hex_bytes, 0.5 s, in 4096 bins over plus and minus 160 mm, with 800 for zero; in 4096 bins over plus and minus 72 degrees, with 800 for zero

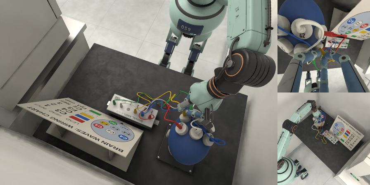R 153 565 201, -31 95 -3, -71 -21 68, 9, tips 0 -18 147, 6 8 145, -8 6 145. Base. Camera 839, -1 91 42, 100 1 0

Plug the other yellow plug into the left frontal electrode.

8098547A98008008007F08006F27FFA829548665A794186C800800800
